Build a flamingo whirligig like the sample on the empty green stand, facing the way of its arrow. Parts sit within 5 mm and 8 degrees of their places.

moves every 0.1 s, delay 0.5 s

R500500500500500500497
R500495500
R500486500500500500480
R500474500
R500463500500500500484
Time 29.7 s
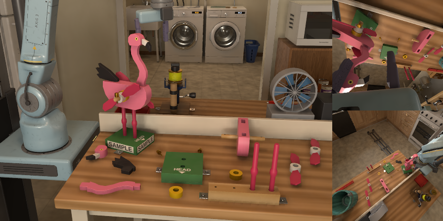C522 R500546509504600508593493535072e416490509

R500457500
R500457501
R500464501
R500475500
R500486500
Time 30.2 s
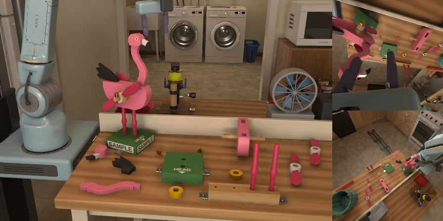C522 R500538509504600508593493535049e416490509

hold
hold
hold
hold
B500499500
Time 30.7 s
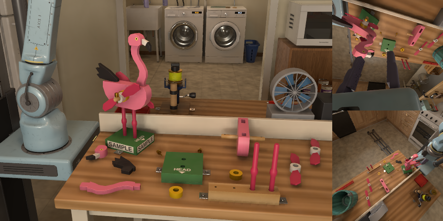C522 R499519509504600508593494535047e419491508

B500492500
B500480500
B500467500
B500456500
B500448500
B500442500
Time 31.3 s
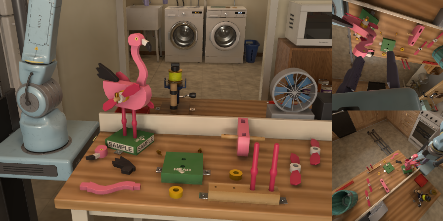C522 R499518509504600508593494535047e419491508

B500440499
B500440499
B500445500
B500451500
B500461500
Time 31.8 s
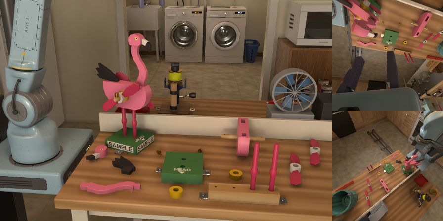C522 R497518487504600508593494535047e417491489

B500473500
B500486500
hold
hold
hold
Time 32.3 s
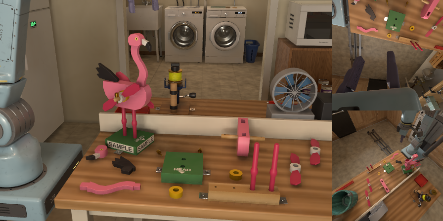C522 R493518457504600508594494535047e413491458

hold
hold
hold
R507506503502502500500
R515514506503504500500
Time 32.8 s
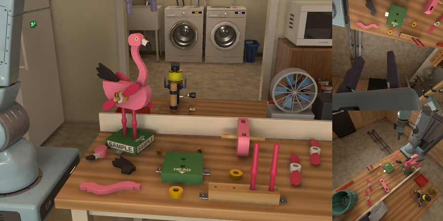C522 R493518452504600508594494535047e412491451

R525524510505506500500
R530530513506507500500
R534536514507507500500
R535538515506507500500
R536540515506507501500
R536540515506507501500
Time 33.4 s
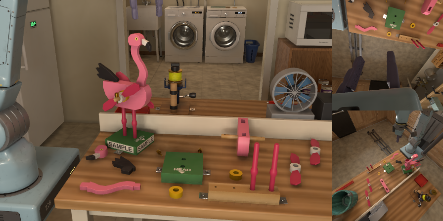C522 R497523453504599511595493531047e415492451

R535540514507507500500
R534539514506507500500
R534540513506507501500
R534541513506506501500
R534541513506506501500
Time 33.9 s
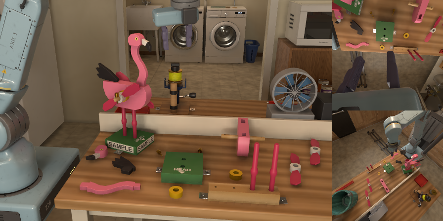C522 R516543461505597522598491517047e430497449

R534540514506507501500
R534541514506507501500
R534542513506506501500
R533542513506506501500
R533541513506506502500
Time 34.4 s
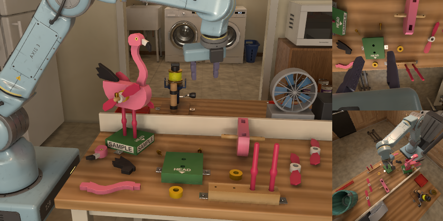C522 R535565469507594532600492503047e448507449

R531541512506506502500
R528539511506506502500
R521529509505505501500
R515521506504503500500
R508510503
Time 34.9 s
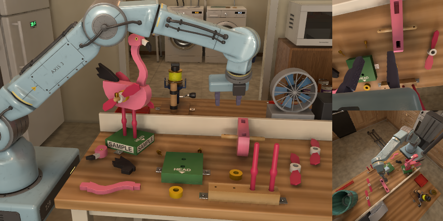C522 R553588476508591542599495490047e466523450

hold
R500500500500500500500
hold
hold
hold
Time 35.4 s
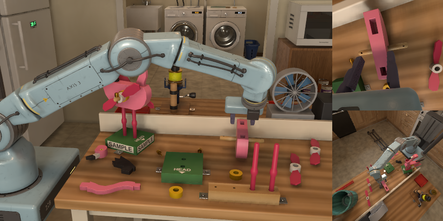C522 R564604481510587549598500482047e479542451

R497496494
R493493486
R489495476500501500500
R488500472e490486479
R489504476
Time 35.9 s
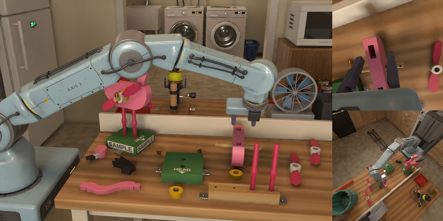C522 R565604481510587549598500481047e480543451

R493506484
R496505492
hold
R500500500
hold
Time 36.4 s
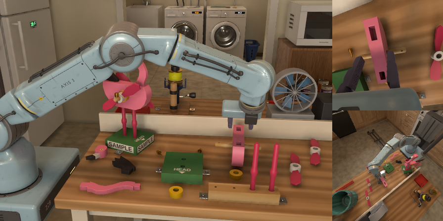C522 R560603470510587549598499480047e476537445

hold
hold
R500507504
R500514507
R501517508
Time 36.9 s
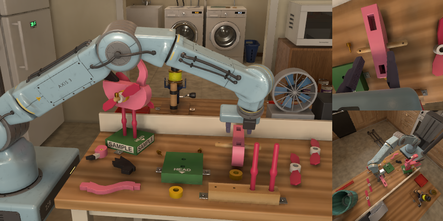C522 R558604468510587549598500481047e475536441

R501514507
R501512507
R500510507500501500489
R498508505
R497504503
R498501501
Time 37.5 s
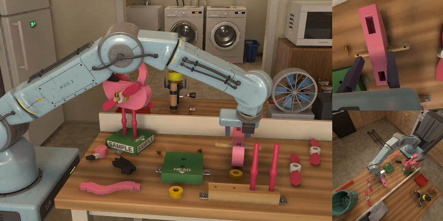C522 R559609470510587549598500481047e476538442

hold
hold
R499500500500500500483
hold
R500500500
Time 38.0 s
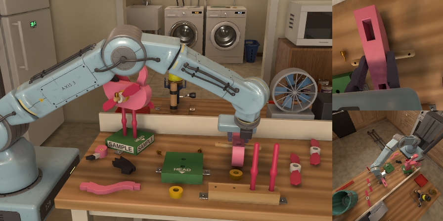C522 R558614473510587549598500480036e477539444

hold
hold
hold
hold
hold
hold
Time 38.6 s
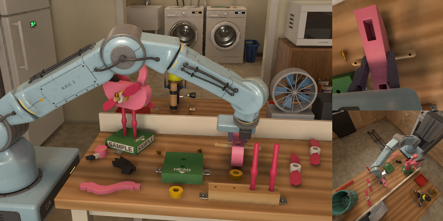C522 R558614473510587549598500480032e477539444

R500489500
R498477501499501500500
R490466505499507501500
R480464509499514501500
R470470513498519501500
R463480517498521501500
R459493519499523500500
R454502519500525499500
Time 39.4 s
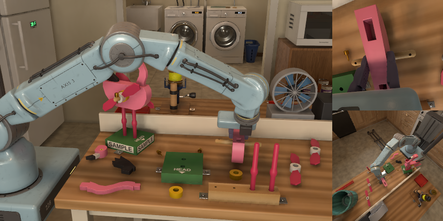C522 R558610473511587548598499479032e476536444

R455512519501525499500
R459523517502524499500
R467527513502519499500
R478524507501513499500
R488517503500508500500
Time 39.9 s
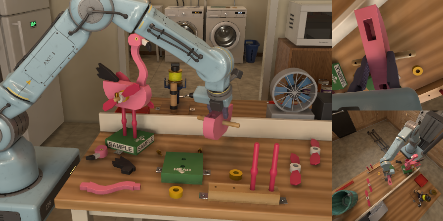C522 R541597481526588540584499446032e456513454

R496508501
R499502501
hold
hold
hold
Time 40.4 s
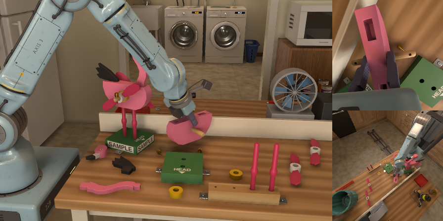C522 R522608489542586528557499418032e445505460

hold
R500501500
R500503500501500500500
R500504500
R500504499
R500504500
R501504499
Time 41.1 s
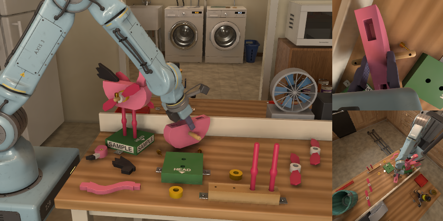C522 R521611489542586527555499416032e446506460

R500504500
R500503500
hold
R500501500
hold
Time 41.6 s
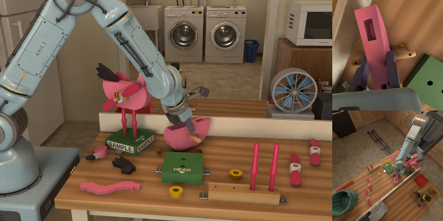C522 R521613489542586528555500416032e448507459

hold
R500499500
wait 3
R500500500500500500512
hold
hold
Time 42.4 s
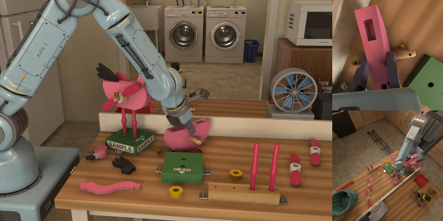C522 R521614489542586528555500416032e449508458

hold
R499498499
R497493496
R496484493499498499500
R498472491496492496500
R504464489492485493500
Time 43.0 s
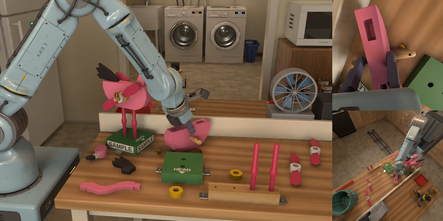C522 R521614489542586528555500416044e449508458

R516464488487476490500
R526470488483470489500
R531476487482468488500
R531481487482468487500
R533487486481468487500
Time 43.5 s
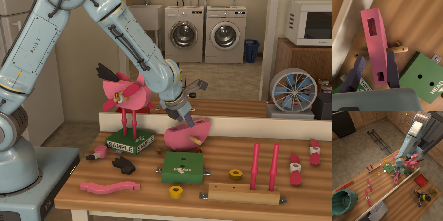C522 R520605486544586528562494422044e443504458

R533491486481468487500
R533495485481467487500
R533498485481468488500
R533501486480469488500
R534505486480469488500
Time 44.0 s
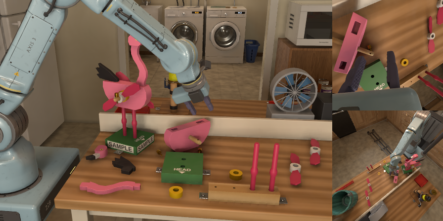C522 R535591479547584526588459474044e442503455

R533508486480469488500
R533511486480468487500
R533514486479468488500
R533519485478469488500
R532524487478469488500
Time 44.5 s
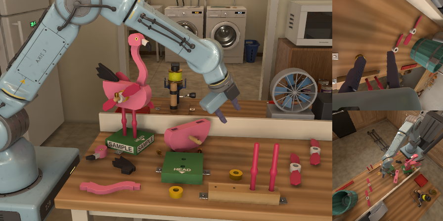C522 R553589471551583524571444544044e453511447

R530527488479469488500
R529532488479470488500
R526535489480473489500
R519532493484479492500
R511523495490486495500
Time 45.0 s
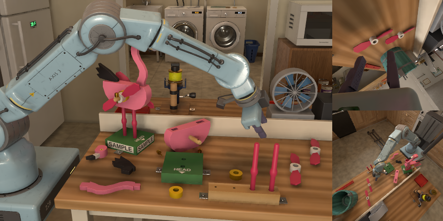C522 R571597463554581523517462591044e466525438

R505512498495493497500
hold
hold
hold
R505506502
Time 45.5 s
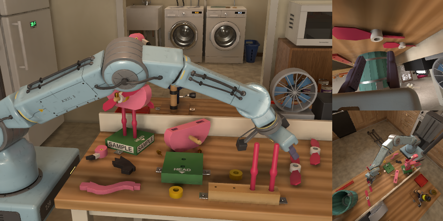C522 R584614457557579522467497594044e478545432

R509513504500501500500
R510516504
R509513504
R508511503
R507510503500501500489
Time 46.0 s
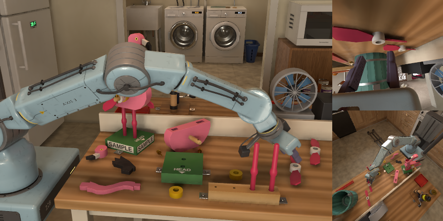C522 R585616457558579522464500593044e480548432

R506506500
R505504498
hold
hold
hold
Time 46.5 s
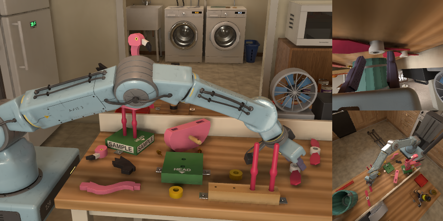C522 R590623459558579522464500593044e484556435

R500500500500500500483
hold
hold
hold
hold
hold
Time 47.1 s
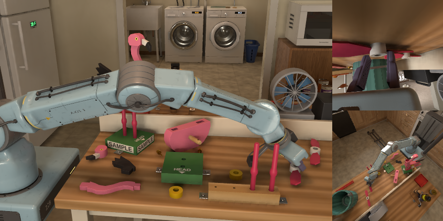C522 R591624458558579521465500594033e485559436

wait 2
R500490500
R500478499500501500500
R502465494500507501500e495484504
R504461489500515502500
R506472481500526502500
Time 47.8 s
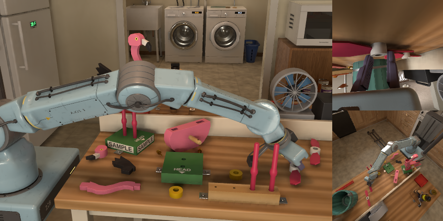C522 R591624458558579521465500594027e485559436

R507490475499534501500
R507513474499534500500
R504531478499530498500
R503536485499520498500
R501528493500510499500
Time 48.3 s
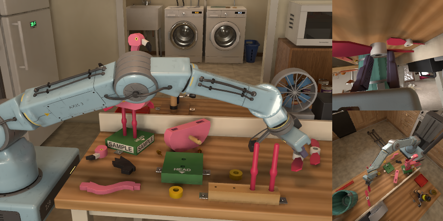C522 R592611455559579515476500597027e483553438

R500520496500504499500
R500513500
R500507501
hold
hold
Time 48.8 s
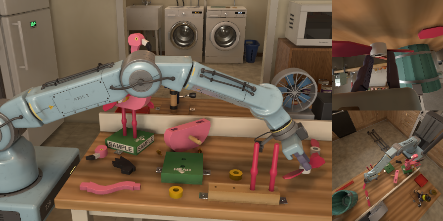C522 R595618444559579483528500596027e486556452

R499500499500500501513
hold
R500500500
hold
R500500501
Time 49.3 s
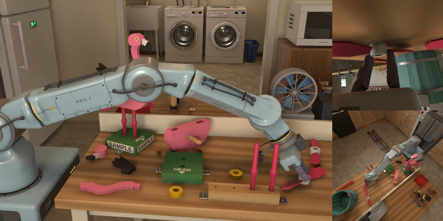C522 R595624444559578480532500595027e487559453

R496495503
R492487505500501499500
R490474506502502498500
R490464506505504498500
R496453506509509496500
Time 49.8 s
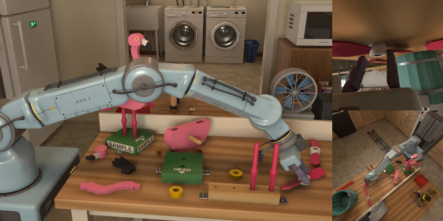C522 R595624444558579480532500595041e487560453

R502447507513513493500
R506444508517517491500
R508444509520519490500
R509448511524521489500
R509455512526522489503
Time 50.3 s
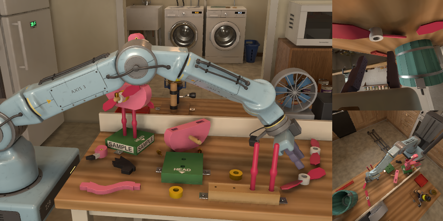C522 R591612446560578481536494593041e483549454

R509462512528523489500
R509472513529522490500
R509480513530521490500
R509487513529520490500
R509494513530520491500
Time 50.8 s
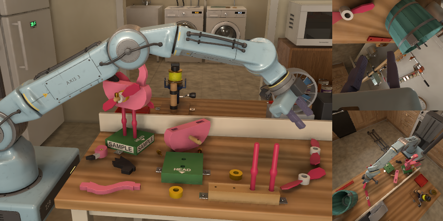C522 R594582451568572487560454565041e478540456

R508500513531519492500
R508508513532518492500
R507514513533518493500
R507522513534517494500
R507528513533516494500
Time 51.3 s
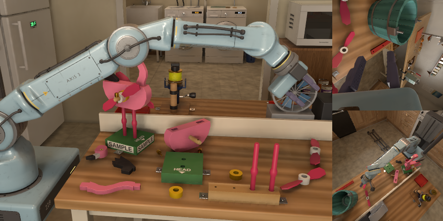C522 R599570458578563495563422504044e478539459

R507537512534515495500
R506544512534514495500
R505550510531512496500
R505554510529510497500
R504553507524508497500
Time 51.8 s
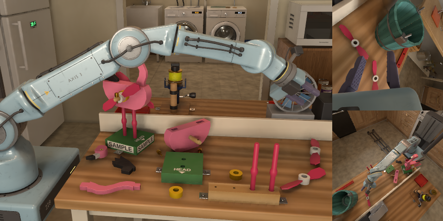C522 R603577465585552503543434438044e478541462

R503550506520507498500e513534480
R502541505515504499500e510531486
R501530504510502499500e508525488
R500516501505501499500
hold
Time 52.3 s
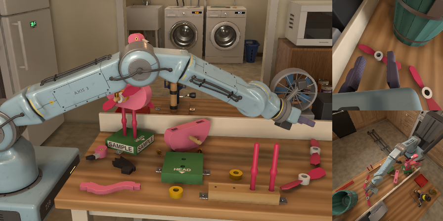C522 R607603471590542510519480404044e484551458

R500500500500500500500
hold
hold
R508503501
R516506502
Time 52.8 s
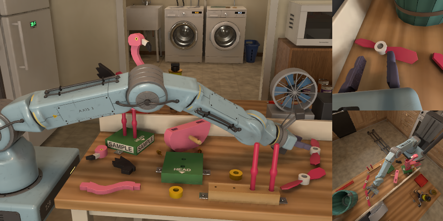C522 R607620473592537512513500401044e488565451

R517508503
R515506502
R513505501
R511505503500500500490
R507502504
R504502506
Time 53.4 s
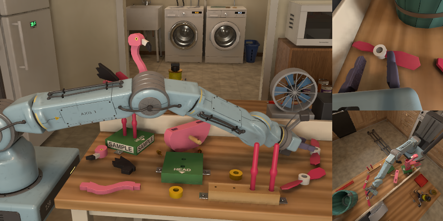C522 R612622474592538512513500401044e490570453

hold
hold
R500500500
R500500500500500500483
hold
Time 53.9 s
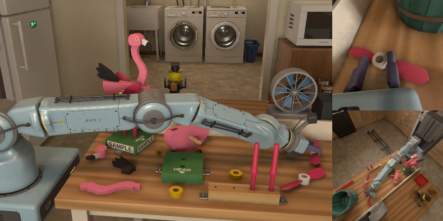C522 R617624475592538512513500401034e491584461

hold
hold
hold
hold
R500490500
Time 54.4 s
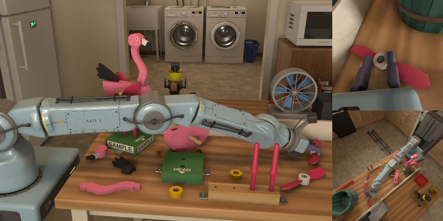C522 R617624476592537512513500401028e491586462

R499482499
R492481496
R485487495
R481488495
R478491495
R472493490
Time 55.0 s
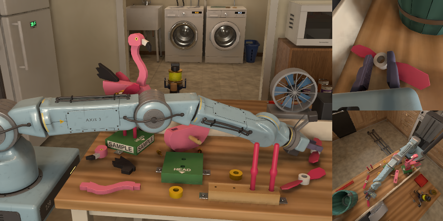C522 R617621476592537512513500401028e491585462

R467495488500501500500
R463497485
R457500480
R457505475500501500500
R464513473
